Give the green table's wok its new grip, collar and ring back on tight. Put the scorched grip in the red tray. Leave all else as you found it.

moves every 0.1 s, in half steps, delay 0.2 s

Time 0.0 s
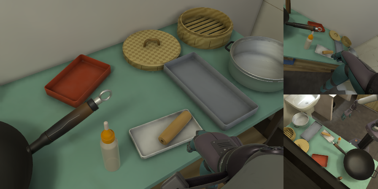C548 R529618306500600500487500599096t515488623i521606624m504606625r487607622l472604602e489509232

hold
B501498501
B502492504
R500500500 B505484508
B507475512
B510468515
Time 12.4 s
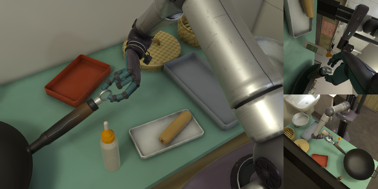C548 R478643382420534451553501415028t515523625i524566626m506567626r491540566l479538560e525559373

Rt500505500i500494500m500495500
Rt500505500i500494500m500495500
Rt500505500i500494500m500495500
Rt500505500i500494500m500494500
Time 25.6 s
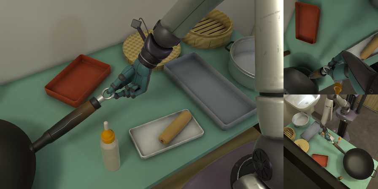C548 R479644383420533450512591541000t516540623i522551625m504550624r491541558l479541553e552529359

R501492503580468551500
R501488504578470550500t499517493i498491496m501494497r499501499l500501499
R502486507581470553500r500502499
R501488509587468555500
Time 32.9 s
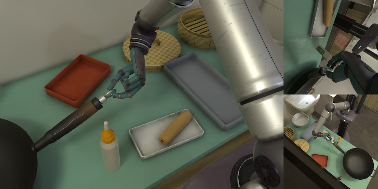C548 R481644383420534451559539430006t515535624i524556625m506556625r490540566l478539559e531549370

R503500499513494506500t500504500i500496500m500501500
R501498498528488516500t500501500i499499500m500499500
R501498498554476533500t500508497i498496498m500495497r500500499
R500498500577468548500t501514494i498493496m499492496r500500497l501500497
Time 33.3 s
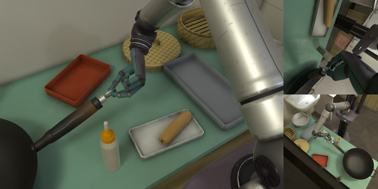C548 R481644383420534451560542432001t515537625i524553626m506554626r490540566l478539559e531548370

R500500500594460558500t500508497i499494498m500496498
R502498501604456561500t500508497i499494498m500496498r500500497
R502498501607456564500t500510497i498493498m500495498r500500497l501501498
R502498501608456562500t500512496i498492497m499494497r500500497l501501498
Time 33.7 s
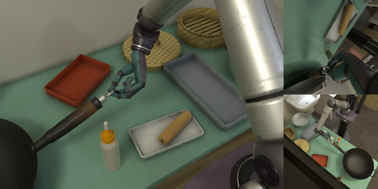C548 R481644383419533451553578466000t516540623i524552625m506552624r490540563l479539557e534539364

R502496501606456562500t500513495i498491496m499493496r500500497l500500498
R504496501603458558500t501515494i498489495m499491495r500500497l500500498e630492515
R504498501598460555500l500500498
R504498499592462553500r500501498l500501498
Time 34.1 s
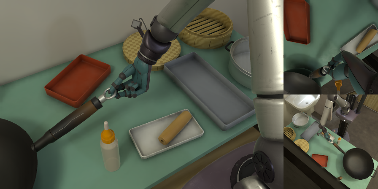C548 R480644383419532450517593533000t516542623i524552625m507551624r491540559l479540554e550529359

R504496499588464551500i497491496
R504494501584466550500t500515494r499501498l500501499
R502490505581468549500
R501488509582468551500m499493497r499501499l500501499
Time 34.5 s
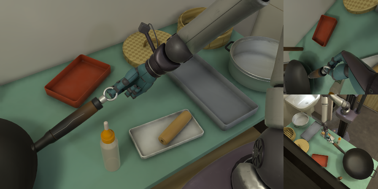C548 R480645383421534449487572568000t516542623i524550624m507549624r491541558l479541552e573537366

R501488509587468555500r500502499
R501490509592466559500t501515494
R502490507597462563500t502516493
R501490504597462563500
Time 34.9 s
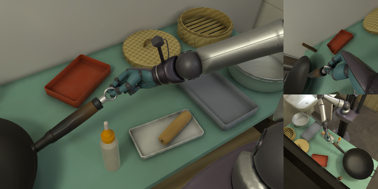C548 R480644383421535449458530586000t515543623i523550624m507550624r490542556l478542551e606572371

R502494501581468553500
R503498499560476540500
R503500497536486525500
Ri498491497m499493496
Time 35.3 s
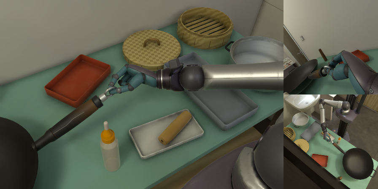C548 R480643384420535451441469575000t515543623i523550624m507549624r490543556l478542551e618612362

hold
hold
R501496498500498500500t502517493
Rm498493496
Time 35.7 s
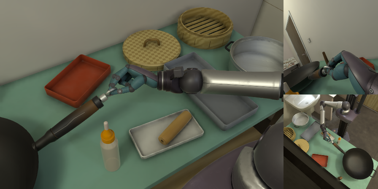C548 R480644384419534452441460570000t515542623i524549625m507549624r490543556l478542551e618617360

hold
hold
Rm500492496
R501498498
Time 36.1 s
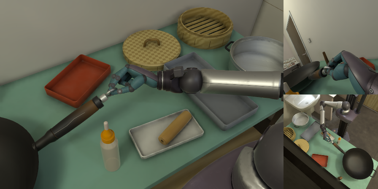C548 R480644384420534451441461570000t514542623i524549625m505549624r490543556l478542551e618617361

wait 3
Rt502514495i498494497m500495497
R501496496t501505498i499498499m500498499
R501496496499500497500t500499500i500501500m500501500
R503496497497502497500t500497500i500503500m500503500
R503498497495502496500t500496500i500505500m500506500
R503500497491504495500t500482500i501521500m500519501r500498504l501498502
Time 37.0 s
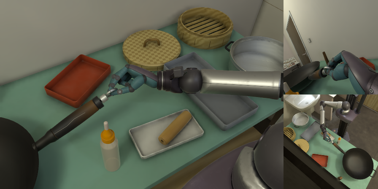C548 R480644384420534451441461570000t515540623i524549625m506548624r490543556l478542551e617617361

R503500497486506491500t501468499i499536498m500528501r500499504l500499503
R501500496479510487500t500477500i500527500m500524501r500498507l501498506
R501500498467514480500i499513500m500515500l500499504
R499500496451520470500t500499501i500500501r500500504
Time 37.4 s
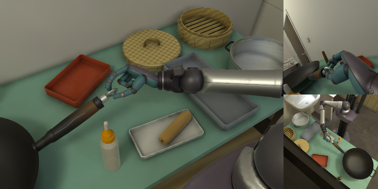C548 R480643383420534451441465573031t515523624i524570625m506567625r490541559l479541553e618614361

R501498498432528458500r500500502l500500502
R499500496418534449500r500500502
R501500496413538445500l500500502
R499502496413538445500r500500501
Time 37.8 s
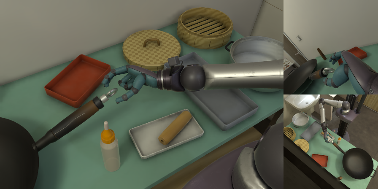C548 R480643383420534451445492583056t515511624i524582625m506582625r490541564l478539557e618602364

R501500498416536448500r500500501
R500498500418536449500e295240487
R499496502420536449500
R501492504421536447500
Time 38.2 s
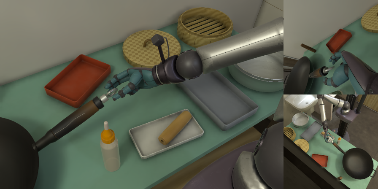C548 R480644383420533449467546582055t515511625i524582625m506582625r490540566l478539559e603566371

R501488504421538447500
R500484506417540446500
R501486503410540442500
R495496496415536445500
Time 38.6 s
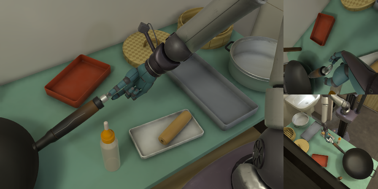C548 R480645383420533450499583556055t515511625i524582625m506582625r490540566l478539559e566533364

R484506486428530452500
R474514478443522462500
R465518473452518469500
R470516477464514477500
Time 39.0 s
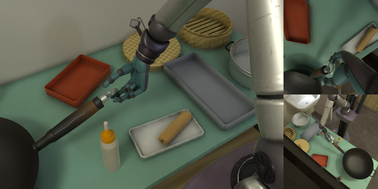C548 R478644382419533451534594508055t515511625i524582625m506582625r490540566l478539559e540530358

hold
hold
hold
R501500496
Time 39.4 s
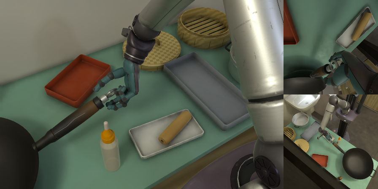C548 R474646379420534451544589489055t515511625i524582625m506582625r490540566l478539559e534533359

R501500498500500500500
hold
hold
hold
